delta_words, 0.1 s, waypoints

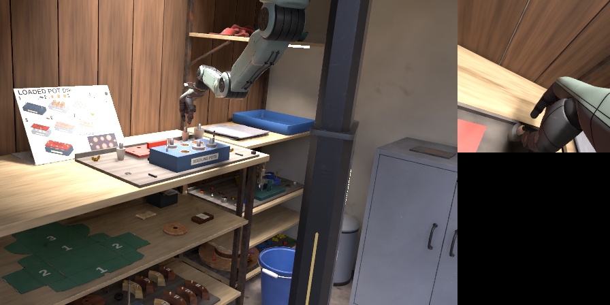R -168 407 2105, 0 100 0, -56 0 83, 16, tips 19 31 148, 20 81 150, 8 52 90, -13 48 79. Base. Camera 528, 2 25 97, 100 -8 0

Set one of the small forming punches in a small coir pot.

R left 1 down 21 tipaway 0 close 7t500503500i500495499m500500499r500500499 B500500500
